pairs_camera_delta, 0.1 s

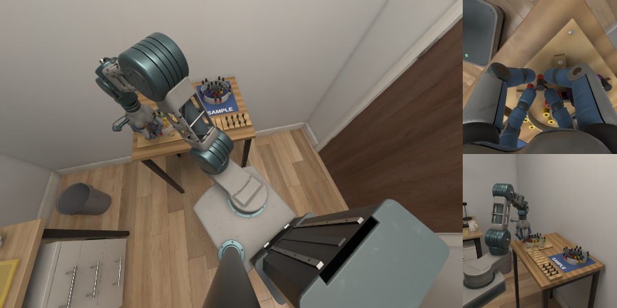R -366 -103 718, 1 46 89, -23 -86 45, 27, tips 0 -22 158, 22 0 157, 0 24 158, -22 0 158. Base. Camera 651, 0 -46 -89

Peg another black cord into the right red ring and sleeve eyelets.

position x=+15 y=-16 z=-21 grip=+40 thumb thumb_x=+0 thumb_y=-16 thumb_z=+0 index index_x=+16 index_y=+0 index_z=+0 middle middle_x=+0 middle_y=+26 middle_z=-1 ring ring_x=-16 ring_y=+0 ring_z=+0 | base forward=+0 left=+0 turn_left=+0.0
